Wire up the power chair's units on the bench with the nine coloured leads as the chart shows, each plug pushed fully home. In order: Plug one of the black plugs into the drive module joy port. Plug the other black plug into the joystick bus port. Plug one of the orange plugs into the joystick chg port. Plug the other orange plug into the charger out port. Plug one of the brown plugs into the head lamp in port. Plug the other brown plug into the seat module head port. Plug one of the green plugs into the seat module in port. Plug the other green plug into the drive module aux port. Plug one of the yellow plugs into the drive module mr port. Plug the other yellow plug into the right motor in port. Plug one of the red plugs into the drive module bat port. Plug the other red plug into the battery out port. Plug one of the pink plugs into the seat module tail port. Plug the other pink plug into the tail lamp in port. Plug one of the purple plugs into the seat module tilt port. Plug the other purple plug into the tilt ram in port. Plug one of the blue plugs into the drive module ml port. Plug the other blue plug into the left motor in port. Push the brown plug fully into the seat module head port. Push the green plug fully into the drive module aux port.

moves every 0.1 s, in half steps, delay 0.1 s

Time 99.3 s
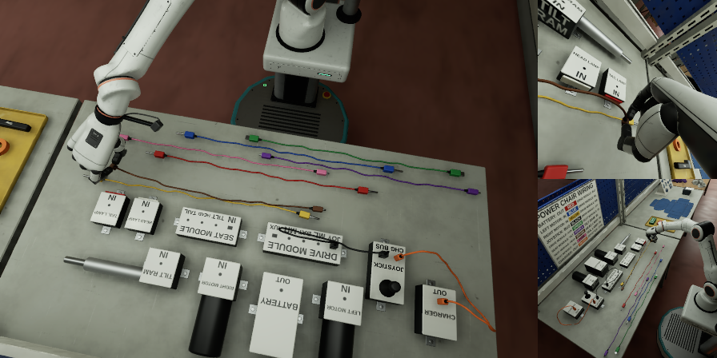C568 R382723349485598510445500416001t524550655i526580656m509564589r485560580l469560572e477616433

R488468479479504483500
R535460460477500481500
R559458451478500479500
R562464450478502477500
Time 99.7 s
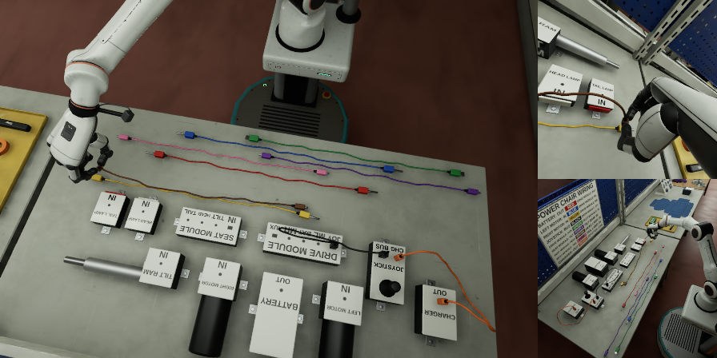C568 R383717342501600495443496418001t524550655i526580656m509564589r485560580l469560572e475617434

R564470448477504475500
R565476446477506475500
R565484446477510475500
R565494446479514475500
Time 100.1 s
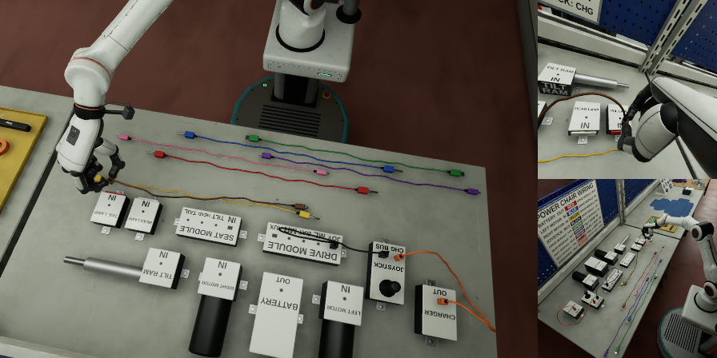C568 R396711329517596478438493421001t524550655i526580656m509564589r485560580l469560572e478615433

R560512449481516475500
R548528457483518476500
R532536474484520480500
R517532489489518485500
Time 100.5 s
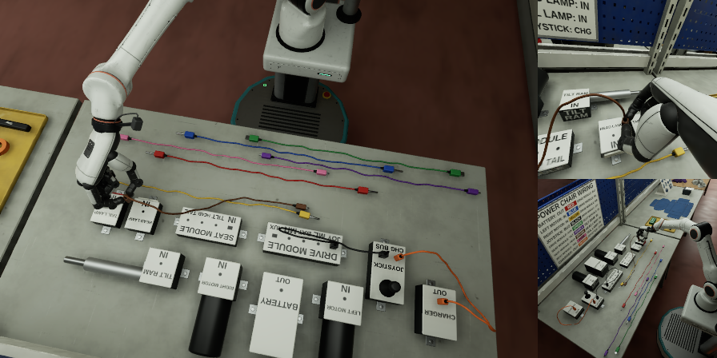C568 R408714318530588462428495431001t524550655i526580656m509564589r485560580l469560572e479616430

R506518499495512493500
R502506500498504498500
R502498502
hold
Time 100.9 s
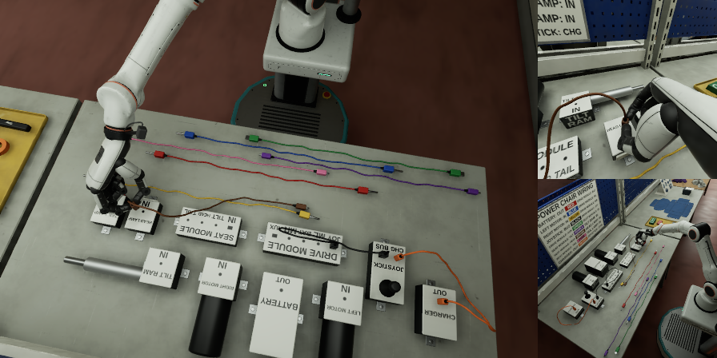C568 R409718316532585457423497437001t524550655i526580656m509564589r485560580l469560572e479616429

R503498503
R508510500500502498500
R513522499499504496500
R510522500499504496500
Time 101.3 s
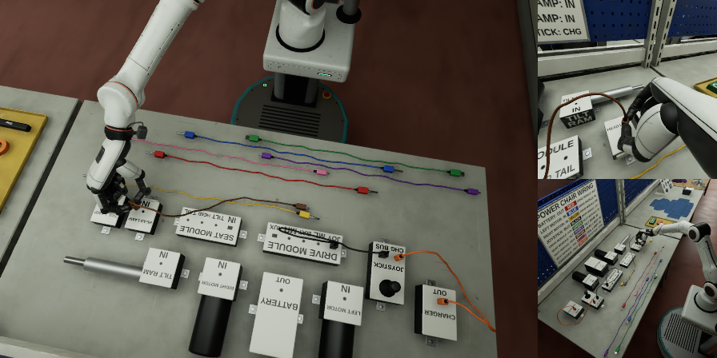C568 R410719316532584457422498437001t524550655i526580656m509564589r485560580l469560572e479617429

R505516503
R503512503
R502510502
R502508500
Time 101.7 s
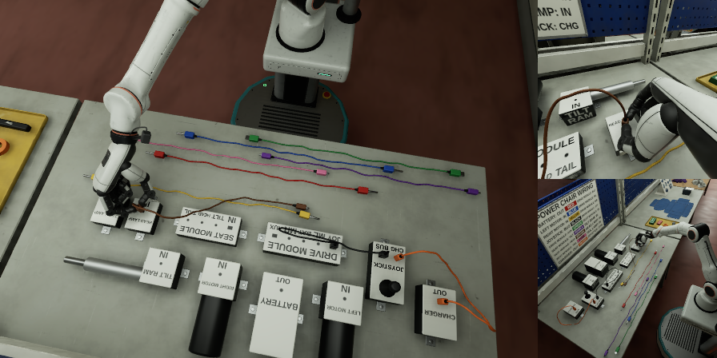C568 R411724316533584456421499439001t524550655i526580656m509564589r485560580l469560572e478618428

R502506500
hold
hold
R503506503
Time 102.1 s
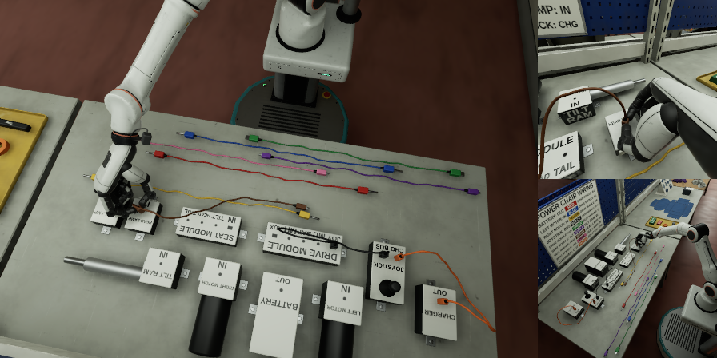C568 R411724316533584456421499439001t524550655i526580656m509564589r485560580l469560572e478618428

R503510503
R504514501
R504518501
R506520501
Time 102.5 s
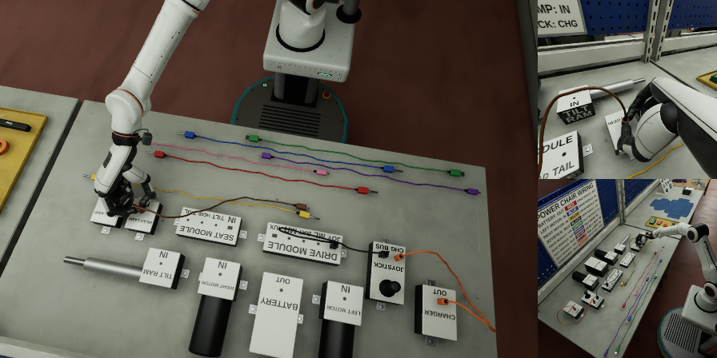C568 R411725316533584456421498439001t525550655i526580656m509564589r485560580l469560572e478619428

R506524501
R506524501
R506522499
hold
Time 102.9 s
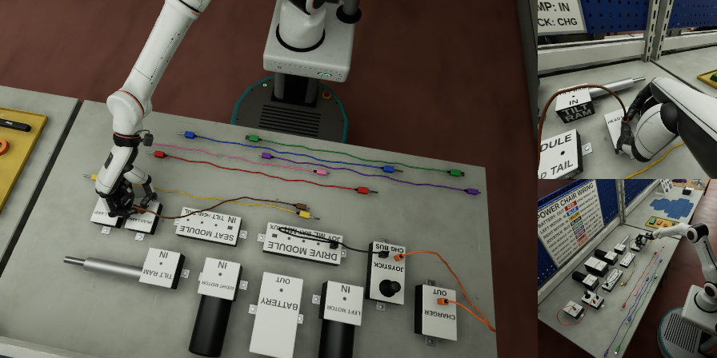C568 R411727316532584456421498439002t525549655i526580655m509564589r485560580l469560572e477619427

hold
R504508501t500509496i501492496
R502498500t499500500i500499500
R502496500t500499500i500501500
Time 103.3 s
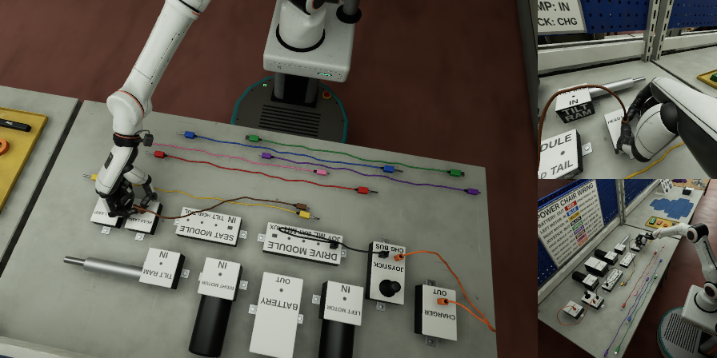C568 R411726316533584456421498439002t525549655i526580655m509564589r485560580l469560572e478619427

Rt500498500i500502500
Rt501498500i500502500
Rt501498500i500503500
Rt500493500i499509500m500498506r500500504l501498504
R501492504t499495500m500497510r500498505l500498504
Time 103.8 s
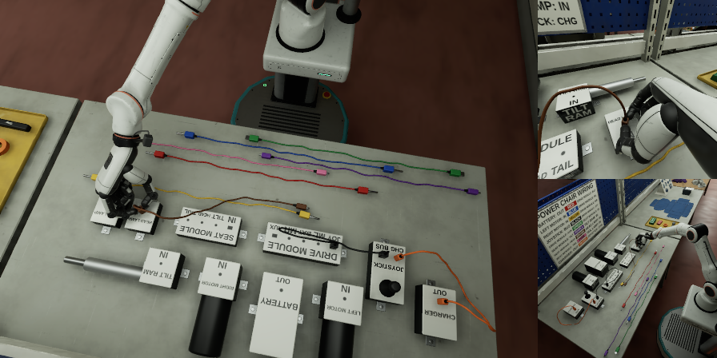C568 R411727316533584456421499439007t526546655i526584656m509564590r485560580l469560572e478619427

R496472509t499498500i499505501m500498511r501496506l501497508
R494450517m500500508r500498507l500499505
R498426528m499500506r500499506l500500504
R513416537r500501505l500500502
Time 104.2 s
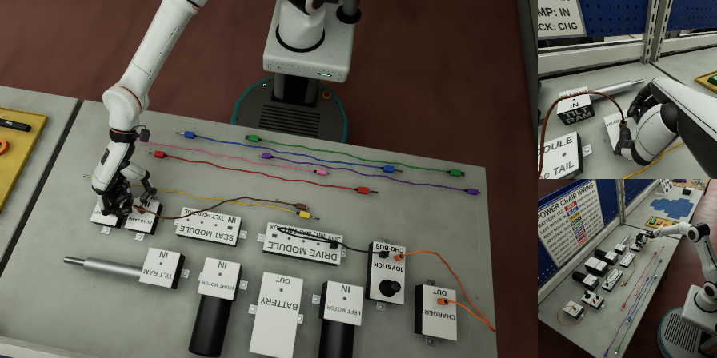C568 R410719319533584456421498439013t525542655i525591657m509562602r486557589l469557580e480614431

R545432540502498500500r500500503l501500502
R580460539502494500500r500500503l501500502
R599484535504488501500m500501501l501500502
R602496532506484501500
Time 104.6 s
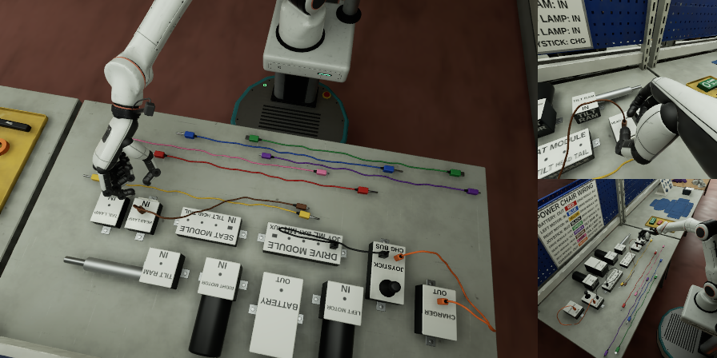C568 R421707327532584457422498437012t525543655i525591657m508561605r486557593l469557583e491602440

R602504528508480502500l500499501
R605510526507478504500l500499501
R605512526507480504500
R605512526508482502500
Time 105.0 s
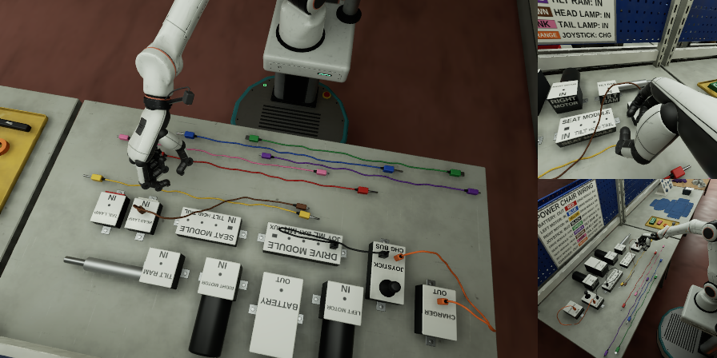C568 R443708333534587465431498428012t525543655i525591657m509562605r486557594l469556584e501596446

R605512526506482501500
R605516526504484501500
R605518526504486501500
R605518526504488501500
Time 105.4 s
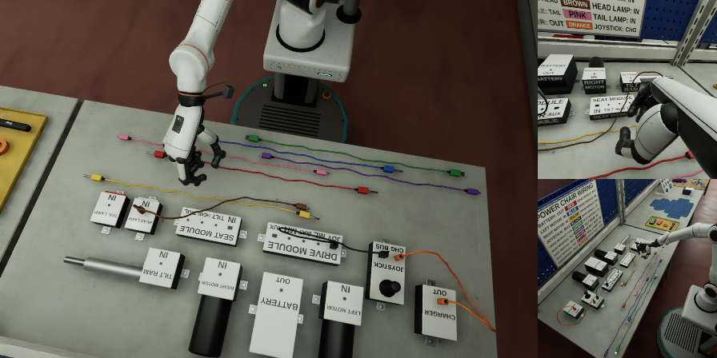C568 R466711339536589472439499421012t525543655i525591657m509562605r486557594l469556584e511592451

R601518526502492500500
R601520526502492498500
R601524526502492498500
R597524525502494500500
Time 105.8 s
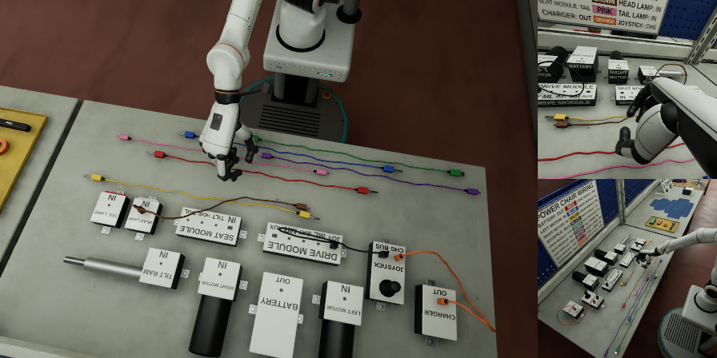C568 R489715345536590476444500417012t525543655i525591657m509562605r486557594l469556584e519589457

R595526524502494500500
R591528523
R581534521500496498500
R572536517500494498500
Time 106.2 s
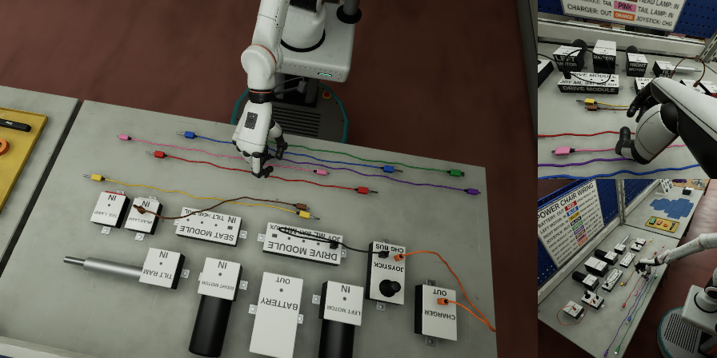C568 R509721350536591478447500415012t525543655i525591657m509562605r486557594l469556584e523588460

R556536514
R539536510500496500500
R523530507
R510516502
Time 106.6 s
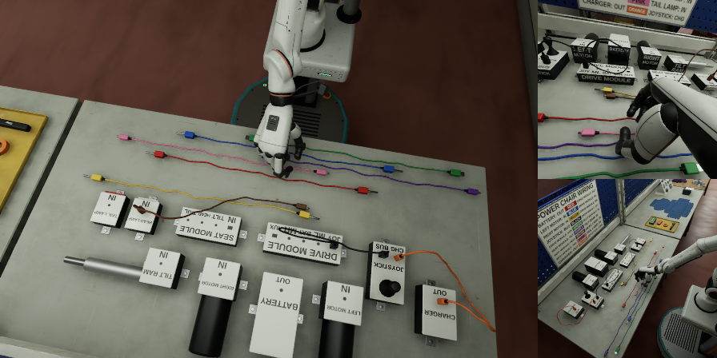C568 R520729353536591479449500414012t525543655i525591657m509562605r486557594l469556584e523589456

hold
hold
hold
R499498494
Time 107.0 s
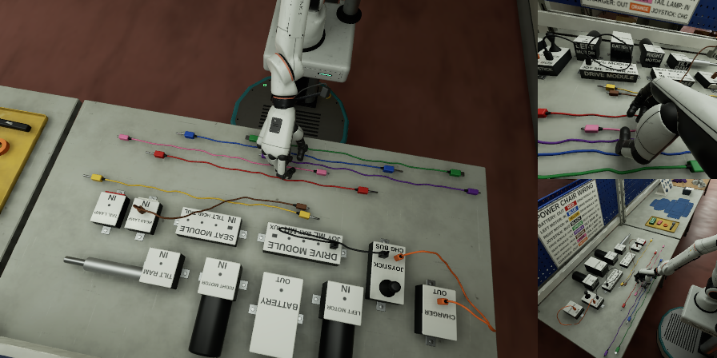C568 R521730353536591479449501414012t525543655i525591657m509562605r486557594l469556584e523589455

R499498485
R499500477
R500500473
R500498469
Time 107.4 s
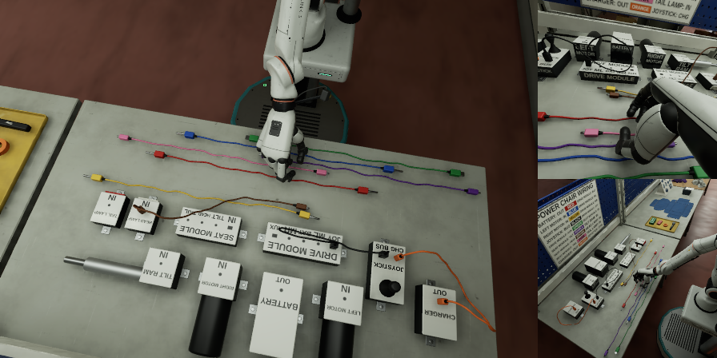C568 R520730349536591479450501414012t525543655i525591657m509562605r486557594l469556584e523590451

R498498471
R496498471
R498498471
R498496471
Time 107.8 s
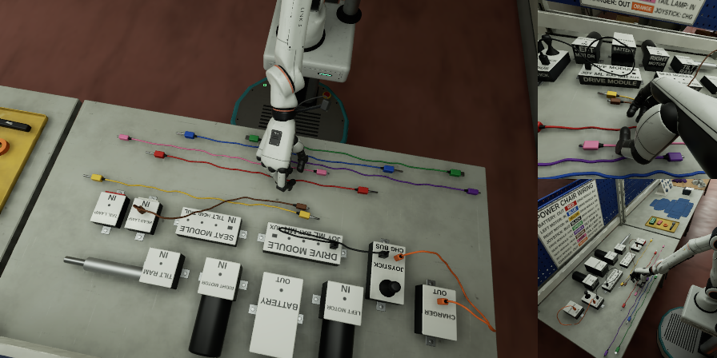C568 R520731342537591480450501414012t525543655i525591657m509562605r486557594l469556584e522592446

R498498471
R498498471
R498498469
R498496469
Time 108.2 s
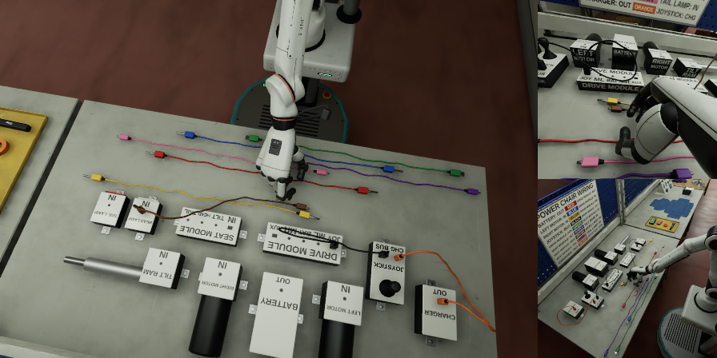C568 R520731335537591480450501414012t525543655i525591657m509562605r486557594l469556584e522593442

R498498471
R498498471
R498498471
R498498471
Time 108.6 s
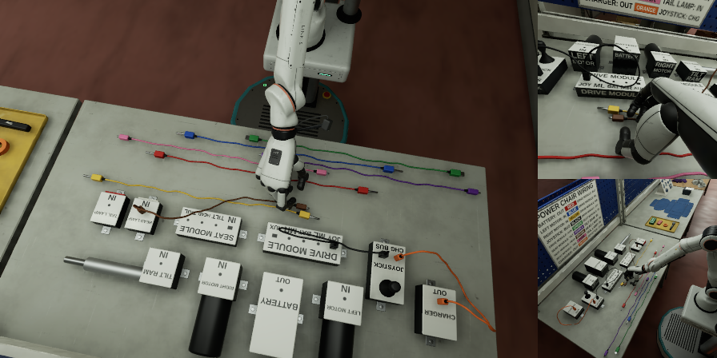C568 R520731328537591480450501414012t525543655i525591657m509562605r486557594l469556584e521595437

R497502475
R497512483
R499520494
R507516497
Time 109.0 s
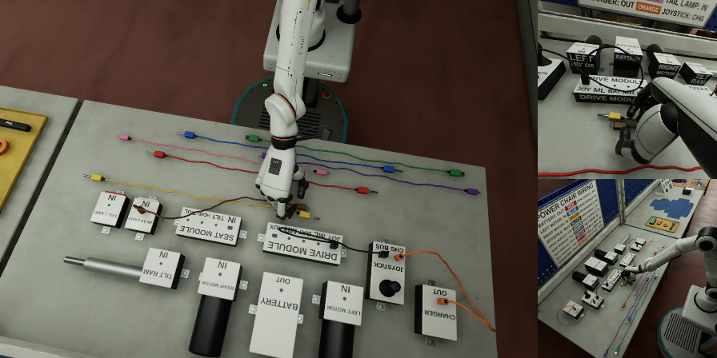C568 R520734323537591480450501414012t525543655i525591657m509562605r486557594l469556584e521598432

R515508499
R514506501
R508506502
hold
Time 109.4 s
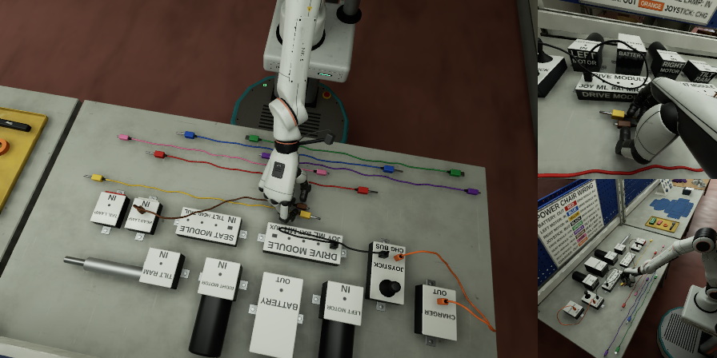C568 R522736322536591479449501414012t525543655i525591656m509562605r486557594l469556584e521599431

R502502502i500501501
hold
Ri499501501
R500502502t500503500i500498501
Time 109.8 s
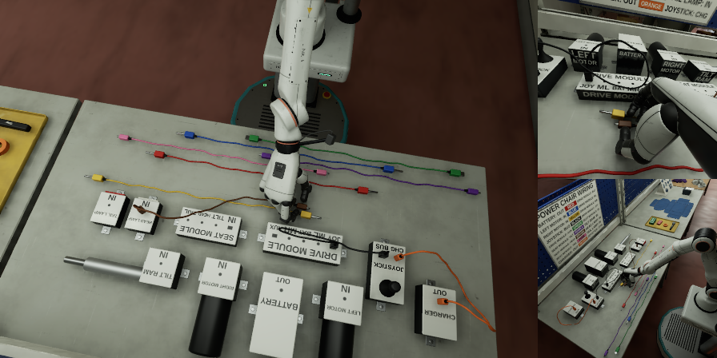C568 R523736322536591479449500414012t525543655i525590656m509562605r486557594l469556584e522599431

Rt500505500i500496501
Rt500501500i500499501
Rt500503498i500497498m500500499r500500499l501500499
Rt501509496i501492496m500500496r500500496l501501496
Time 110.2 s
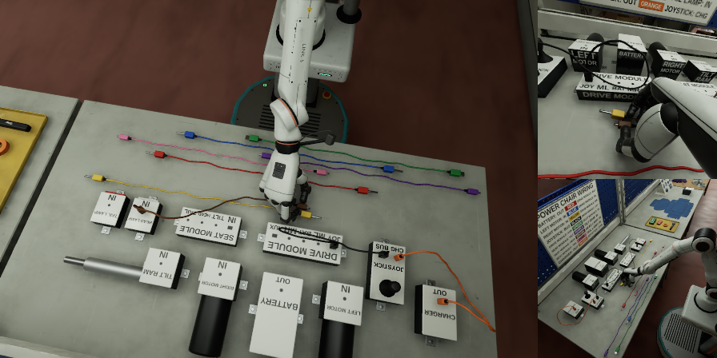C568 R522736322536591479449500414008t525546655i525588656m509562605r486557594l469556584e521599430

Rt501514494i502487494m500500495
Rt501512495m500500495r500500496l501501496
Rt500508497i501492497m500500496r500500496l501501497
Rt500504499i501496499m500500496r500500496l501501497
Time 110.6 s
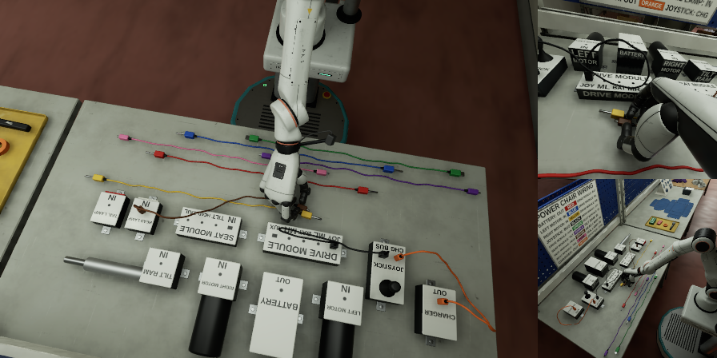C568 R523736322536591479449501414000t525552652i526583654m509562599r486557589l470557580e522599430

Rt500502500i500497500m500500496r500501496l500501497
Rt500501500i500498500m500500496r500501496l500501497
R500504502t500500501i500499501m500500496r500501496l500501497
R500508502m500501497r499502498
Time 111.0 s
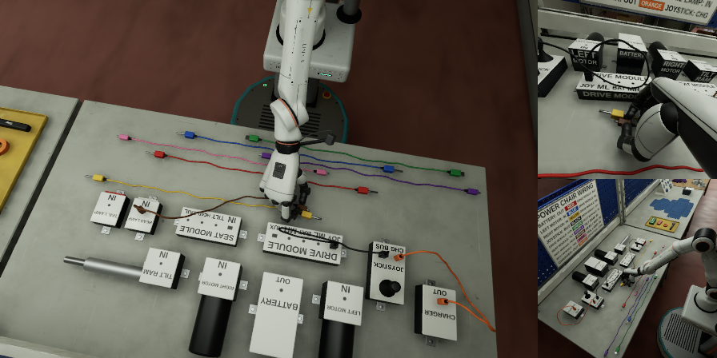C568 R523736322536591479449500414000t525552653i526583655m509562594r486557584l470558576e521599430

Rt500499501i500500501m500501501r499502500l500499501
Rt499499501m500500504r500501503l500498503
Rm500499506r500499504l501498504
Rm500499505r500499505l501499504
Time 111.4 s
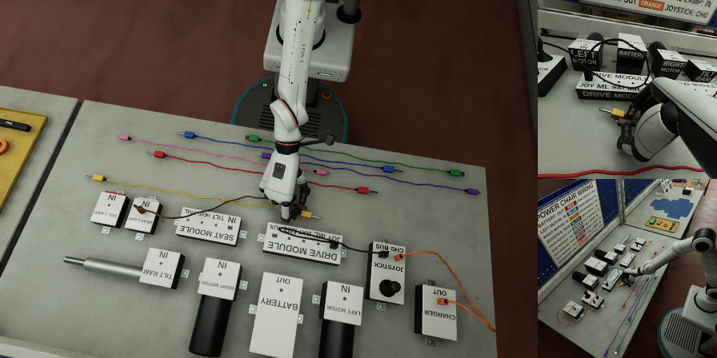C568 R522737322536591479449500414001t525550654i526583655m509562595r486559585l469557577e521599430

Ri500501501m500500504r500499504l501500504
Rt500501500i500500501m500500504r500500503l500500503
Rt500506498i500495499m500500501r500500501l500500501
Rt501512495i501490496m500501497r500501497l500500497
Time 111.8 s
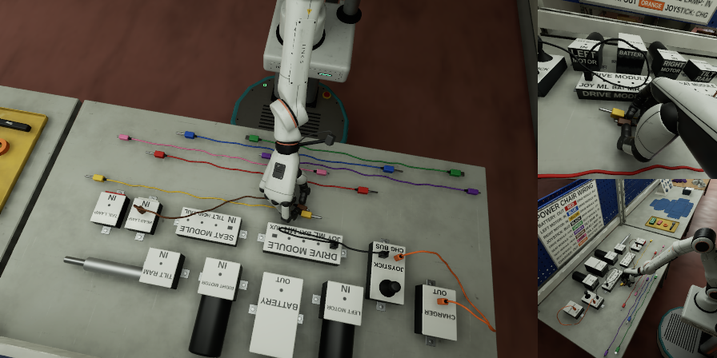C568 R522737322536591479449500414001t525550654i526583655m509561601r486558590l470556581e521599430

Rt502516492i503486493m500500495r500500496
Ri503486493m500500496r500501496l501501497
Rt502516492m500500496r500501496l501501497
Rm500500496r500501496l501501497
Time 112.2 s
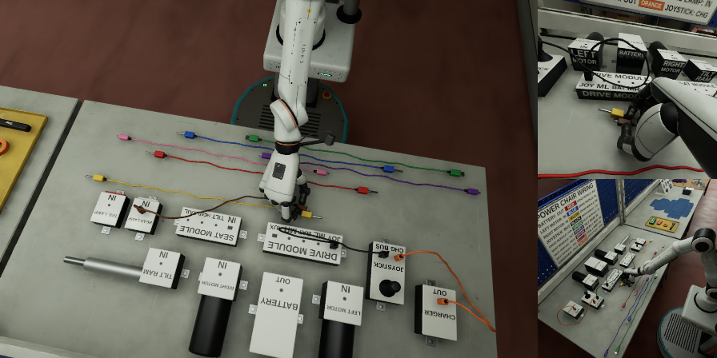C568 R522737322536591479449500414000t525551654i527582655m509562596r486559586l470557578e521599430

Ri502485493m500500496r499501496l500501497
Rm500501496r499501496l500501497
R501502504
R501492513m500502498r500502498l500501498
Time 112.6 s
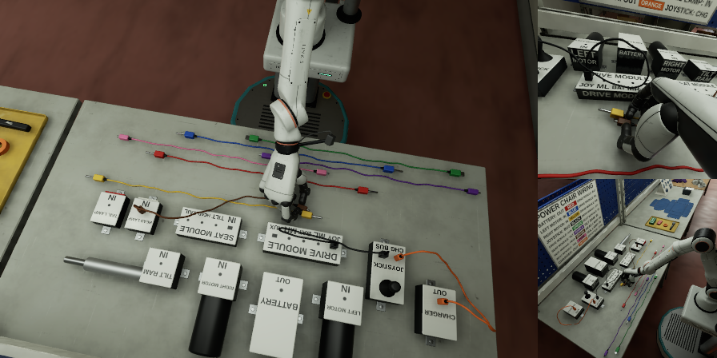C568 R522737322536591479449500414000t525551654i527582655m509563590r486560581l469558573e521599430

R500478520
R485464521496504499500
R470460518496506501500
R460460508502502509500
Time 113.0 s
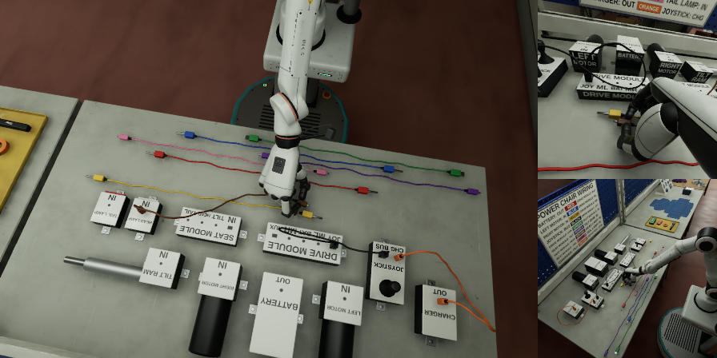C568 R520732326536590477448499415000t525551654i527582656m509564589r486561579l469559572e521595437

R459464501511498517500
R456468495516498522500
R457470491517498526500
R457472489516496530500
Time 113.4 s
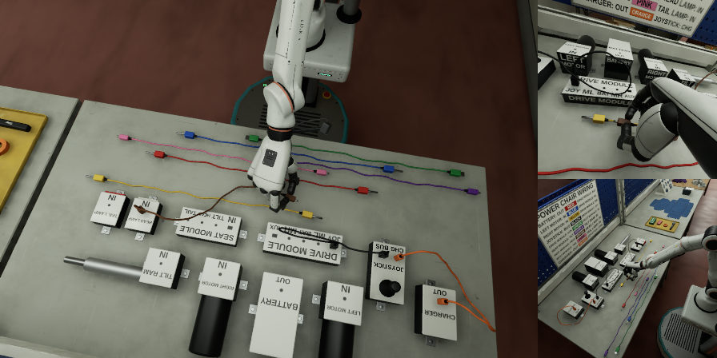C568 R510725326524596484448499415000t525551654i527582656m509564589r486561579l469559572e522594441

R453472488516496532500
R452472486515496534500
R452472486515498536500
R450472483513498537500
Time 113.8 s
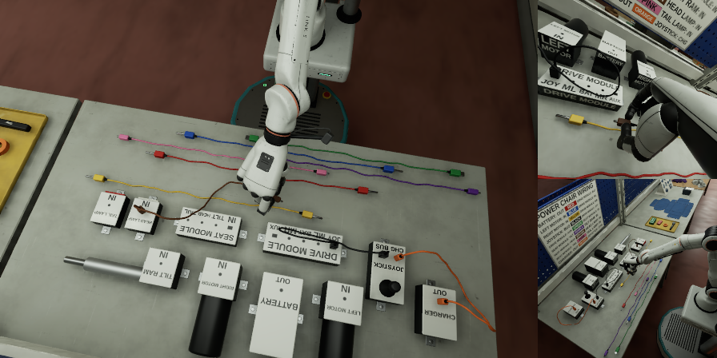C568 R499720324501600497451498413000t525551654i527582656m509564589r486561579l469559572e523594439

R450474483511498537500
R451476481511498537500
R453478482511498537500
R453482482511498535500
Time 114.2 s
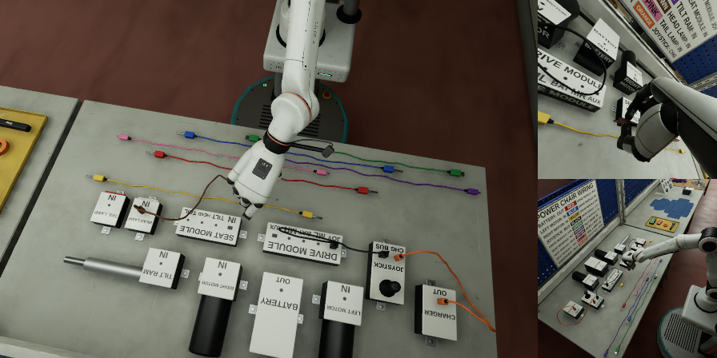C568 R487714320475597506454493411000t525551654i527582656m509564589r486561579l469559572e524597434

R451482481513498535500
R453484482513498535500
R453486482511496537500
R453486482511496537500
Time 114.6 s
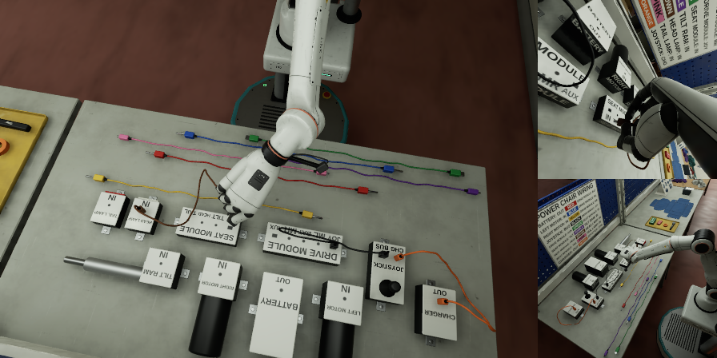C568 R474711317451586515458491410000t525551654i527582656m509564589r486561579l469559572e524601426

R453488482511498537500
R451492479511498537500
R451494479511498537500
R453496482511498537500
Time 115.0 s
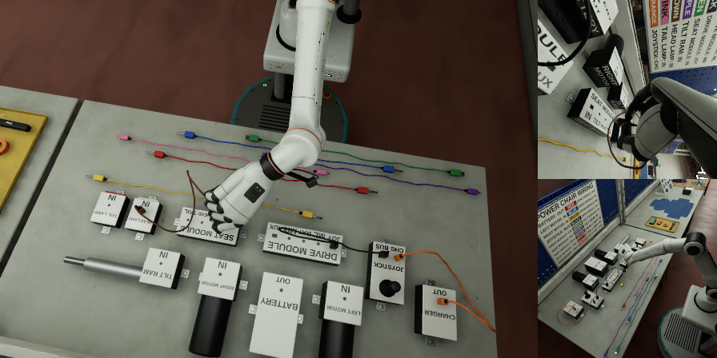C568 R462707313430569520462488408000t525551654i527582656m509564589r486561579l469559572e524607418

R455500482511498537500
R464508486509496533500
R477514491509496526500
R491512496505496517500
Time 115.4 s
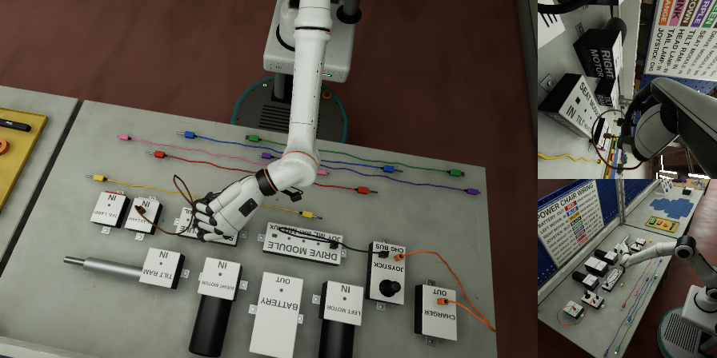C568 R453707309416548524466487407000t525551654i527582656m509564589r486561579l469559572e523615409

R498504500502498509500
hold
hold
R500500502
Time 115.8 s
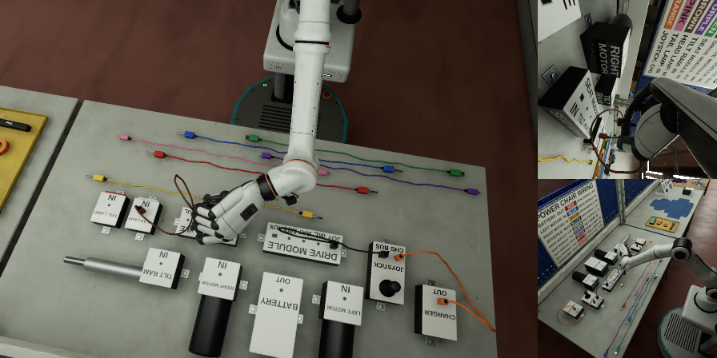C568 R452708309413542524468487406000t525551654i527582656m509564589r486561579l469559572e523616408

hold
hold
R500500502
hold
